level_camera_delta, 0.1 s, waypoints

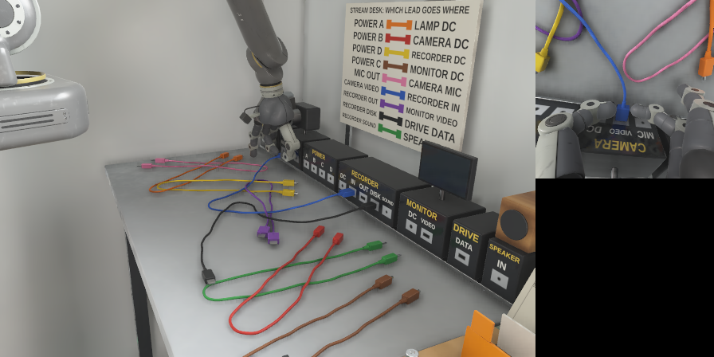R 33 375 1221, 13 99 10, -53 -2 84, 21, tips 0 -25 157, 30 94 176, 0 19 159, -30 94 176. Base. Camera 1267, 0 34 94, 100 0 0

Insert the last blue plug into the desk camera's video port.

R502499500499502502503t500499500i500502499m500502501r500502499 B499500500
